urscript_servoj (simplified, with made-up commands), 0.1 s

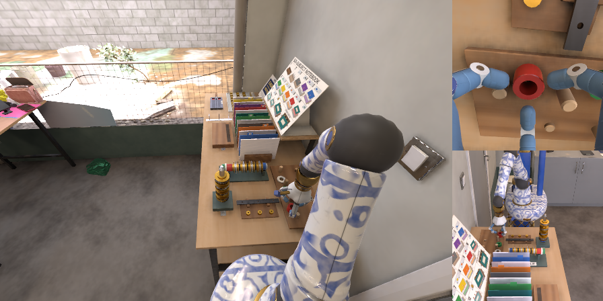R joints 25 26 1 122 0 31 1, 411 -153 41, 0 0 -100, 91 -41 0, 44, tips 0 -30 133, 26 15 132, -26 15 132. Torso joints 504. Base. Camera 24 147 735, 73 -4 -68, -5 -100 0
servoj([0.4277, 0.4623, 0.0138, 2.1302, -0.0011, 0.5487, 0.0130])
rq_move(176)
set_thumb([0.000, -0.030, 0.133])
set_index([0.026, 0.015, 0.132])
set_middle([-0.026, 0.015, 0.132])
set_torso([0.504])
set_base([0.000, 0.000, 0.0000])

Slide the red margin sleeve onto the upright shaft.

servoj([0.4277, 0.4956, 0.0132, 2.1343, -0.0006, 0.5098, 0.0123])
rq_move(175)
set_thumb([0.000, -0.029, 0.133])
